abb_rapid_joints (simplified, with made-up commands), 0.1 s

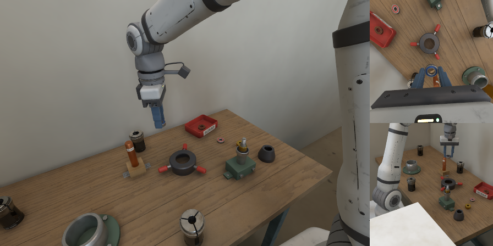R joints -23 14 98 0 68 -44, 512 193 201, 0 0 -100, -92 40 1, 34. Torso joints 378. Base. Camera 67 271 468, 79 -28 -54, -38 -92 -7
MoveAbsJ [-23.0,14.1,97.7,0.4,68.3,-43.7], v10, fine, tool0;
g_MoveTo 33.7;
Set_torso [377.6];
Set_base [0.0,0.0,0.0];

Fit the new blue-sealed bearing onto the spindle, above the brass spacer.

MoveAbsJ [-19.0,8.5,104.7,-0.1,67.3,-55.5], v300, fine, tool0;
g_MoveTo 0.0;
